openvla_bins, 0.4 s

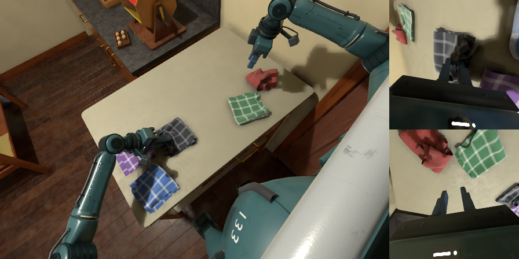R 212 -256 678, -11 39 91, -24 88 -41, 31. L -114 43 711, 67 -1 74, -57 63 53, 18. Base. Camera 1505, -9 -43 -90

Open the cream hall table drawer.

128 128 128 128 128 128 72 109 137 124 122 118 134 42 128 128 128
